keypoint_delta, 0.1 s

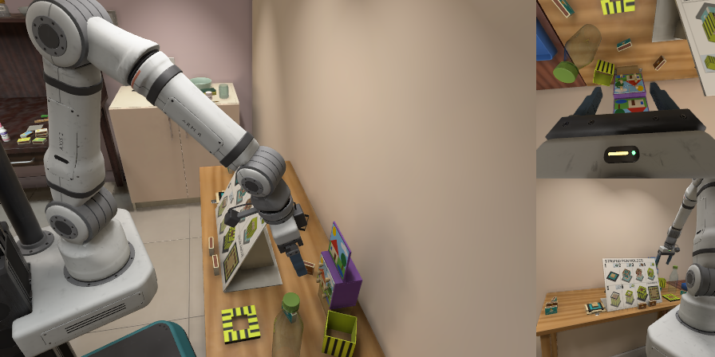R 71 513 499, 33 94 7, -19 0 98, 87. Base. Camera 734, 2 55 84, 100 -3 0

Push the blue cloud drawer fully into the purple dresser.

R497493498504500477496501523 B500500500
